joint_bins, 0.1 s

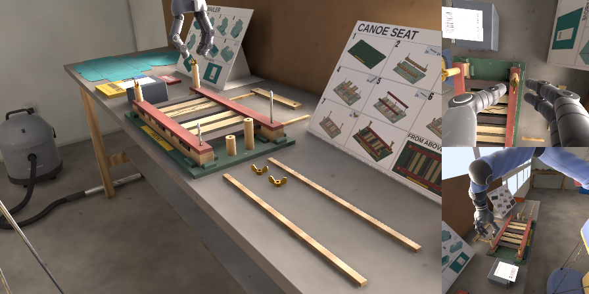R joints 117 1 -112 83 -72 30 169, 784 171 996, -1 0 -100, 100 4 -1, 36, tips 0 -30 176, 15 28 178, -15 28 178. Torso joints 592. Base. Camera 256 -958 1244, 42 80 -43, 86 -50 -8

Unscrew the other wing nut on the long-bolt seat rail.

126 128 127 129 130 127 124 52 128 130 128 128 125 128 128 125 128 128 128 128 128
